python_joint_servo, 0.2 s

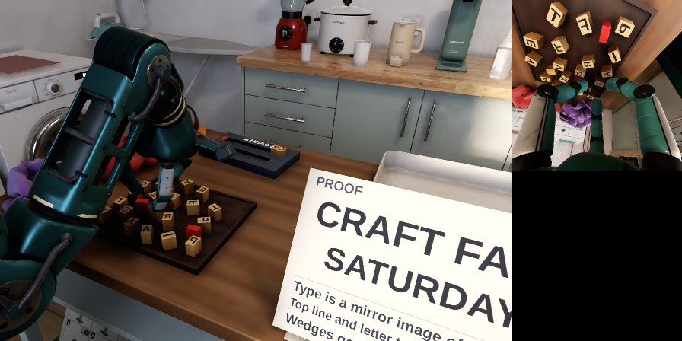R joints 12 2 140 16 -103 -166, 377 16 94, -1 33 -95, -99 16 6, 33, tips 0 -25 152, 22 13 152, -21 12 152. Torso joints 690. Base. Camera 1 -355 406, 79 39 -47, 45 -89 2
arm.servo_j([0.206, 0.027, 2.440, 0.285, -1.806, -2.897])
arm.gripper.move(0.033)
arm.move_thumb(0.000, -0.025, 0.152)
arm.move_index(0.022, 0.013, 0.152)
arm.move_middle(-0.021, 0.012, 0.152)
torso.move(0.690)
base.move(0.000, 0.000, 0.000)

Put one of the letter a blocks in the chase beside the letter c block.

arm.servo_j([0.238, -0.045, 2.461, 0.332, -1.776, -2.934])
arm.move_index(0.022, 0.013, 0.153)
